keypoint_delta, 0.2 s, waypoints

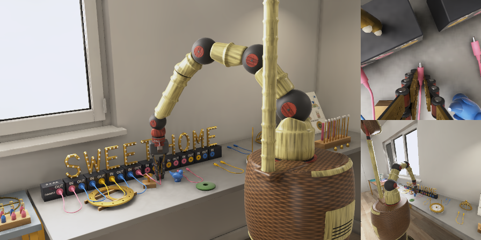R -122 651 1631, -1 100 6, 98 0 18, 10. Base. Camera 671, -1 22 97, 100 3 0

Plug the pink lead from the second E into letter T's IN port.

R498487495510500501489500499 B500500500
